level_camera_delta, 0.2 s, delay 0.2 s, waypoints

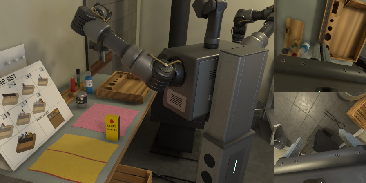R 645 494 1666, 0 100 0, -83 0 -56, 110. L -184 445 1450, 7 96 27, 96 1 -27, 5. Base. Camera 638, 1 40 92, 100 -3 0

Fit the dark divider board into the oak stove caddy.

R500501500 L590540530497499500495 B500500500
